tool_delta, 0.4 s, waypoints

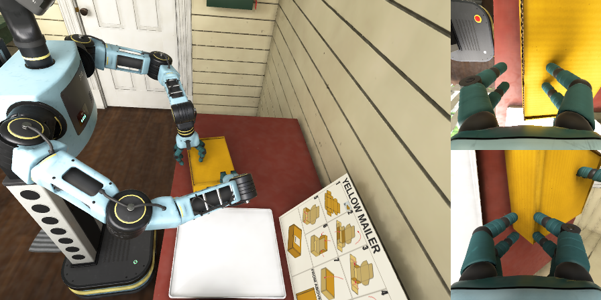R 65 735 570, -13 78 61, -16 -63 76, 23, tips 18 -20 131, 19 20 131, -19 20 131, -19 -20 131. L -82 727 696, 10 99 2, 98 -10 20, 59, tips 18 39 131, 19 -37 131, -19 -37 131, -19 36 130. Base. Camera 1594, 5 69 72, 100 -8 0

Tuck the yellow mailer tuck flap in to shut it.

R500496501501500500485t500500500i500495500m500495500r500499500 L506513468503497489496t500497500i500502500m500502500r500498501 B500500500
